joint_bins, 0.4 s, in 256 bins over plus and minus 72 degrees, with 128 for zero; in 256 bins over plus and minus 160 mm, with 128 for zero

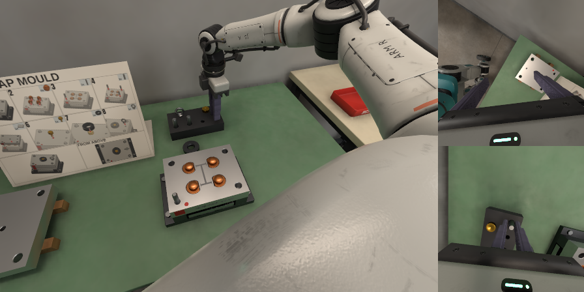R joints 98 36 -121 61 -71 71 122, 585 -334 61, 0 -1 -100, -98 21 0, 21. L joints 150 65 -133 115 115 -93 -27, 370 330 271, 0 0 -100, 93 36 0, 128. Torso joints 362. Base. Head -34 50. Camera 133 -43 526, 53 -36 -77, -56 -83 0

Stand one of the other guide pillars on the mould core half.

129 128 128 129 128 129 128 0 128 128 128 128 128 128 128 255 128 128 128 128 128 128
